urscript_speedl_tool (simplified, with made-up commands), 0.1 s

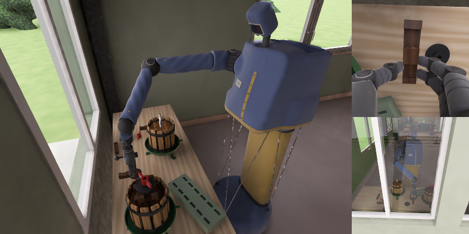R -309 963 882, -1 100 0, -22 0 98, 24, tips 0 -24 176, 15 22 178, -15 22 177. Base. Camera 1095, -2 54 84, 100 4 0

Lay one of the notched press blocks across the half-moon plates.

speedl(in_tool([-0.062, 0.084, -0.208, -0.08, -0.06, -0.09]), a=5)
rq_move(240)
set_thumb([0.000, 0.000, 0.000])
set_index([0.000, 0.000, 0.000])
set_middle([0.000, 0.000, 0.000])
set_base([0.000, 0.000, 0.00])
